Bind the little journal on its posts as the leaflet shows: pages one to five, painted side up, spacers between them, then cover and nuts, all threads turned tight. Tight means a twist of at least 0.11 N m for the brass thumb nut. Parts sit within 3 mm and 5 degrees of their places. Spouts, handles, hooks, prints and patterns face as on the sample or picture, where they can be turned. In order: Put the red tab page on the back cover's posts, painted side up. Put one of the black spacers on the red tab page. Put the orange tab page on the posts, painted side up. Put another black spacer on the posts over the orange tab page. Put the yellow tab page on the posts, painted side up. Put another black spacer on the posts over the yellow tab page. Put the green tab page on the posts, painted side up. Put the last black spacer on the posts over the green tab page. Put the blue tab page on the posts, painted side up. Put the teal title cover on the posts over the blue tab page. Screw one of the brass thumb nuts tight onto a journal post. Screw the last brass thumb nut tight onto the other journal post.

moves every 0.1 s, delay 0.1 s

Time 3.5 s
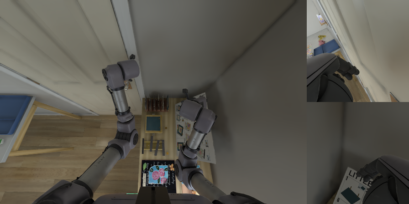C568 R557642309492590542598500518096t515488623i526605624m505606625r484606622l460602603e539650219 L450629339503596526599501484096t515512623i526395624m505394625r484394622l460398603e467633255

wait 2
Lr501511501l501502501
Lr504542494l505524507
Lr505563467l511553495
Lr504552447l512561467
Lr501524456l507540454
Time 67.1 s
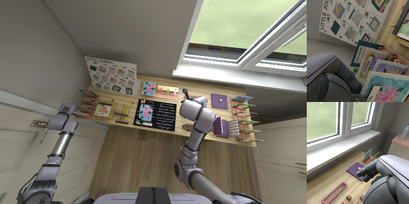C568 R561642309492590542598500518096t515488623i526605624m505606625r484606622l460602603e543649219 L347684307444582515479503402000t515461623i521448625m505449624r489460560l473462555e386627200

L520456496499495494500
L520473498498489489500
L518491500497483483500t503481492r500499499l500499498
L516501501496480480500
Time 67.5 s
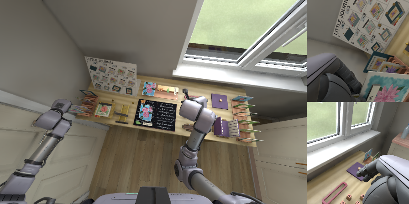C568 R561642309492590542598500518096t515488623i526605624m505606625r484606622l460602603e543649219 L356667305450586509488503401000t515461623i521448625m505449625r488459557l473461553e375611196

L514504501496480480500
L513505501496480481500
L512506500496480481500
L511506500496480481500
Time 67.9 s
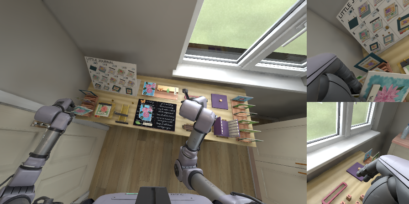C568 R561642309492590542598500518096t515488623i526605624m505606625r484606622l460602603e543649219 L363668304478597493518497402000t515461623i521448625m505449625r488458556l472461551e377617202

L510507500497481482500
L511507500497481481500
L510508500496481481500
L509508500496481481500
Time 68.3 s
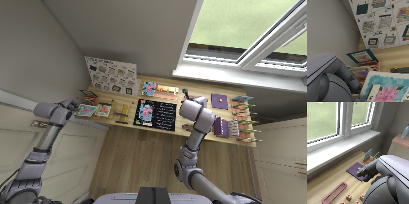C568 R561642309492590542598500518096t515488623i526605624m505606625r484606622l460602603e543649219 L369672304510599486543483411000t515461623i521448625m505449625r488458556l472461551e379619206

L510509500497480481500
L509509499497480482500
L508510499496481481500
L508511499496481481500
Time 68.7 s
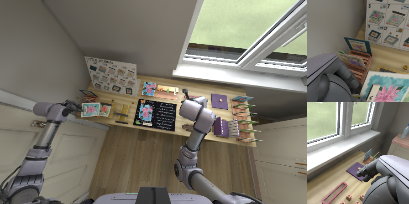C568 R561642309492590542598500518096t515488623i526605624m505606625r484606622l460602603e543649219 L375675304541590489560464429000t515461623i521448625m505449625r488458556l472461551e380619209

L508511498497481482500
L508512498497480481500
L507512498497480481500
L508512498497481481500
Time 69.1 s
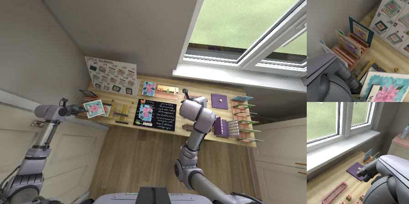C568 R561642309492590542598500518096t515488623i526605624m505606625r484606622l460602603e543649219 L380680304567574501564442450000t515461623i521448625m505449625r488458556l472461551e379619209

L508513497496481482500
L508514498496480482500
L508514498497481481500
L507514497497481481500
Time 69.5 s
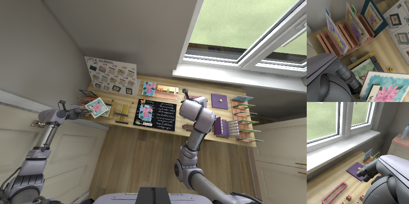C568 R561642309492590542598500518096t515488623i526605624m505606625r484606622l460602603e543649219 L384684304582553520557423471000t515461623i521448625m505449625r488458556l472461551e380620208

L507514497496480481500
L507515498496480481500
L508515498497481481500
L508515498497481481500
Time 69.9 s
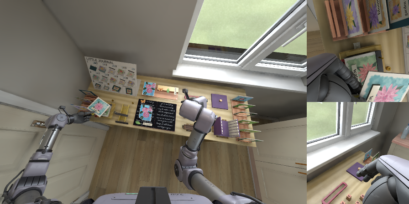C568 R561642309492590542598500518096t515488623i526605624m505606625r484606622l460602603e543649219 L387690304585530544537408490000t515461623i521448625m505449625r488458556l472461551e382622206

L506516498496481482500
L500520499496482483500
L495522500497485485500
L496514501499491492500
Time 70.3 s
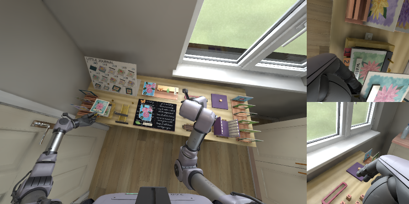C568 R561642309492590542598500518096t515488623i526605624m505606625r484606622l460602603e543649219 L389697304575510566511401502000t515461623i521448625m505449625r488458556l472461551e386626205

hold
hold
hold
L500503500496501503500
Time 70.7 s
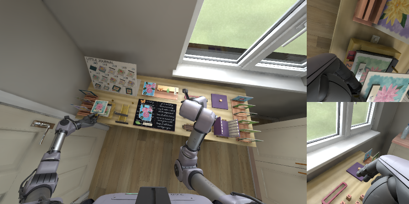C568 R561642309492590542598500518096t515488623i526605624m505606625r484606622l460602603e543649219 L388700304570505572504400504000t515461623i521448625m505449625r488458556l472461551e388628207

L500507500493501506500
L500509501492501507500
L501509501493501507500
L501506501496501504500
